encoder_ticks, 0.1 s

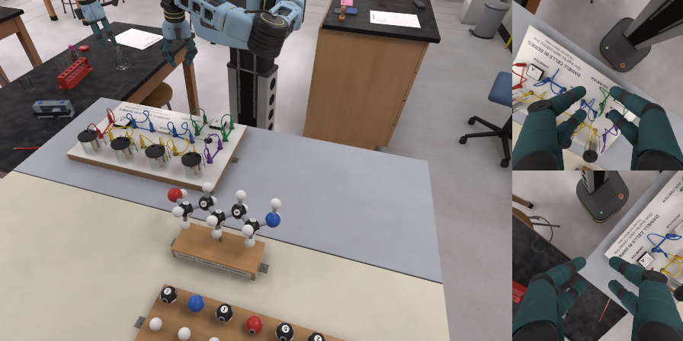R joints 101 86 -84 120 109 -106 -15, 348 -337 1108, -13 11 -99, 60 80 1, 29, tips 19 -23 131, 19 23 131, -19 23 131, -19 -23 131. L joints 92 17 -76 111 -79 97 -130, 333 -29 1107, -7 -10 -99, -71 70 -2, 30, tips 19 23 131, 19 -23 131, -19 -23 131, -19 23 131. Torso joints 748. Base. Camera 1094 657 1585, -63 -33 -70, -48 88 2
3194,3021,1093,3413,3286,839,1880,29,19,-23,131,19,23,131,-19,23,131,-19,-23,131,3096,2243,1188,3306,1145,3153,571,30,19,23,131,19,-23,131,-19,-23,131,-19,23,131,748,0,0,2048

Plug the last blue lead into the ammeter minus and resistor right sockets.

3192,3032,1094,3406,3298,831,1893,29,19,-23,131,19,23,131,-19,23,131,-19,-23,131,3073,2294,1207,3350,1171,3132,633,30,19,23,132,19,-23,131,-19,-24,131,-19,24,131,748,0,0,2048
